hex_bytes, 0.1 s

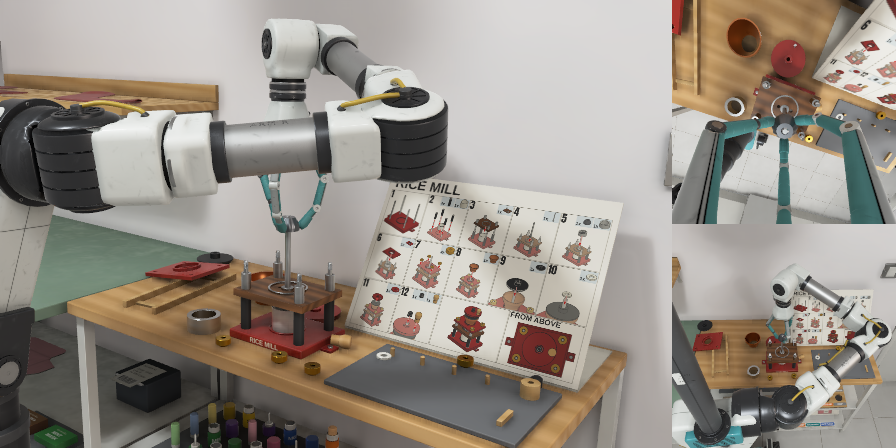R -76 267 1164, 0 100 0, 70 0 -71, 32, tips 0 -22 199, 21 12 199, -18 10 199. Base. Camera 471, 1 22 97, 100 -2 0

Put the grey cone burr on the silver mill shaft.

7FC8038F1800800800E75800800800800800800800800800800800800
